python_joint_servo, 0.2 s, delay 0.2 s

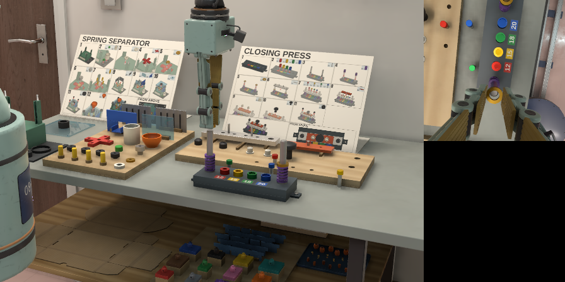R joints -9 28 132 0 20 40, 573 83 172, 0 0 -100, -52 -85 0, 27. Torso joints 152. Base. Camera 387 -1380 579, 12 94 -30, 99 -13 0
arm.servo_j([-0.152, 0.483, 2.300, 0.000, 0.357, 0.703])
arm.gripper.move(0.027)
torso.move(0.152)
base.move(0.000, 0.000, 0.000)

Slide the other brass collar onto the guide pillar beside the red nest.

arm.servo_j([-0.152, 0.499, 2.305, 0.002, 0.336, 0.701])
arm.gripper.move(0.019)
